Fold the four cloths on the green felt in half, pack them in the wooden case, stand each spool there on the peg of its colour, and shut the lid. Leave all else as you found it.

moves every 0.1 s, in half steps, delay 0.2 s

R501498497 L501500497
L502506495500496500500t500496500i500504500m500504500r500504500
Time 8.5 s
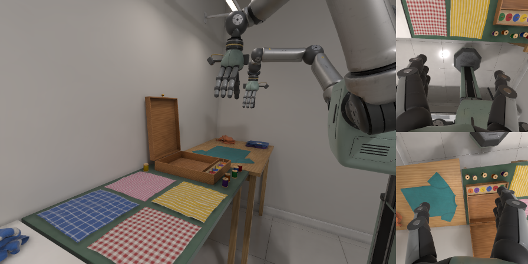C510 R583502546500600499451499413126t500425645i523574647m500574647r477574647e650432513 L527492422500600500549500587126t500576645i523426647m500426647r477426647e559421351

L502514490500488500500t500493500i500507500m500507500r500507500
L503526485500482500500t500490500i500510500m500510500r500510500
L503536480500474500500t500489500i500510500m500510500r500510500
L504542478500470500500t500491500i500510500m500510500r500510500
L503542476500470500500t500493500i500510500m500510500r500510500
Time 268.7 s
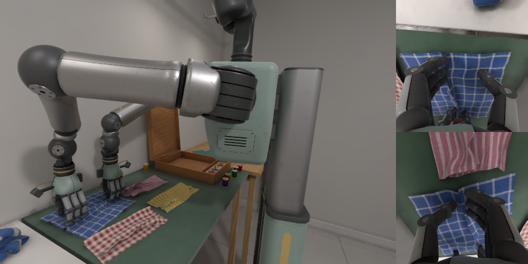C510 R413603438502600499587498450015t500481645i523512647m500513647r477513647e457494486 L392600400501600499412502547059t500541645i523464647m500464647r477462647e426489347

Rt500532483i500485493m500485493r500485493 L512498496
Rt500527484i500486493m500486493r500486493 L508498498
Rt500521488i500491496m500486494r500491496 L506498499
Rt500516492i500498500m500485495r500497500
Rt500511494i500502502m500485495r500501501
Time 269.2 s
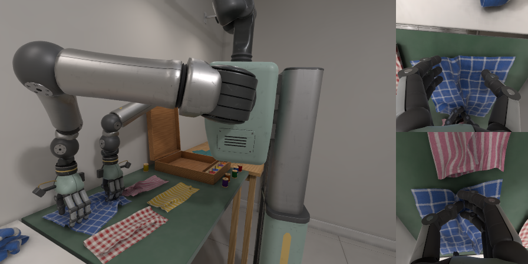C510 R414603438502600499587498451000t500495641i523499641m500511646r477500641e457494486 L395600399502600499412502547079t500549645i523452647m500452647r477453647e426488345

Rt500508496i500503503m500485496r500502502 L503500501
Rt500505498i500504503m500487496r500503502
Rt500502500i500504503m500489497r500505503 L503502501
Rt500500501i500504502m500490497
Rt500498502i500504502m500491498r500505503
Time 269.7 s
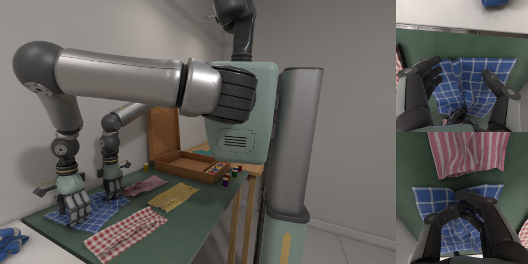C510 R414603438502600499587498451000t500497641i523499643m500513647r477499642e457494486 L395600399502600499412502547079t500549645i523452647m500452647r477453647e426489345

Rt500497502m500492498 L503500501
Rm500493498
Rt500497501i500502501r500502501
Rt500498501 L502498499
Rt500498501
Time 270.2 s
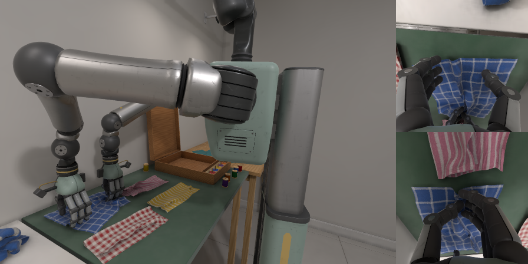C510 R414603438502600499587498451000t500494643i523503645m500511648r477504645e457494486 L395600399502600499412502547079t500549645i523452647m500452647r477453647e426489345

Rt500498501m500496499
Ri500501501 L503498501500498500500t500496500i500503500m500502500r500503500
Rr500501500 L504498503500496500500t500493500i500506500m500506500r500507500
L505498506500494500500t500489500i500509500m500509500r500510500
L508500507500494500500i500505500m500510500r500505500
L508500507500492500500t500497500i500505500m500504500r500505500
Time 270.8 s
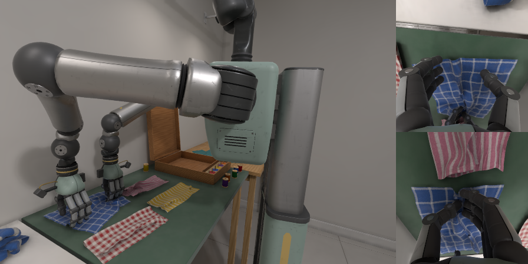C510 R414603438502600499587498451000t500490644i523505646m500509647r477505646e457494486 L395600399502600499411502545072t500545645i523456647m500455647r477457647e426489345

L506500508500492500500i500501500m500500499r500501500
L505500506500492500500t500494499i500504500m500503499r500505500
L505502506500492500500t500499500i500501500m500501500r500501500
L505504504500494500500t500498500i500502500m500501500r500501500
L504510503i500502500m500501500
